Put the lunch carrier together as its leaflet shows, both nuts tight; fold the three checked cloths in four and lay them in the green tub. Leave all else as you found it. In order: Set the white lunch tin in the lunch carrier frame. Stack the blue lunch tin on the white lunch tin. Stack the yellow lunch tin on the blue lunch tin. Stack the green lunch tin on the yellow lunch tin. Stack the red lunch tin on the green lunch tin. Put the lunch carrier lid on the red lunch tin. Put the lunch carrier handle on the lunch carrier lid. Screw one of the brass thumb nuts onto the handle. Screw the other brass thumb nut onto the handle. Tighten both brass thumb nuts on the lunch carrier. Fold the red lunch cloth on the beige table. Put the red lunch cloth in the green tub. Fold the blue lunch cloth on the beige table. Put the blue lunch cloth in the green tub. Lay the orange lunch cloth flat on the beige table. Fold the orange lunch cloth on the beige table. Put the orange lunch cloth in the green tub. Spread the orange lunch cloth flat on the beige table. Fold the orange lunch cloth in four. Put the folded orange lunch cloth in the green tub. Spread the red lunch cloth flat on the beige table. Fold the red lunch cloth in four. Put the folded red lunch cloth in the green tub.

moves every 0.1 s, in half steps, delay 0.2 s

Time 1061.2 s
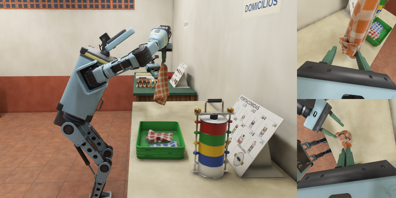C514 R524533670502597526600500494002e488517599 L515566692546564439420500440060e460551793

L475530528496500498500
L479536524496498496500
L486544517494494495500
L489550511492494495500
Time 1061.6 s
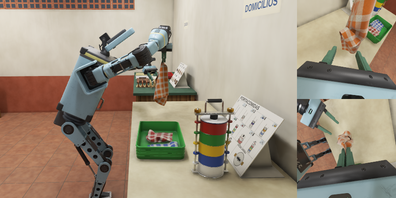C514 R524533671502597526600500494002e488517599 L509573699547562438420500440060e451555801

L491552509492494495500
L493550509493494493500
L493544507493494493500
L493536505494496495500
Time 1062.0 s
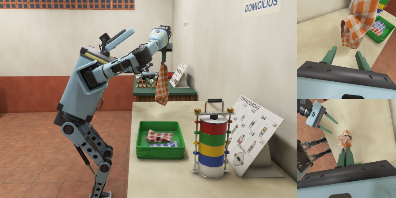C514 R524533671502597526600500494002e488517599 L507582701552557437423500436060e446561804

L496526504496498498500
L498518504498498498500
hold
hold
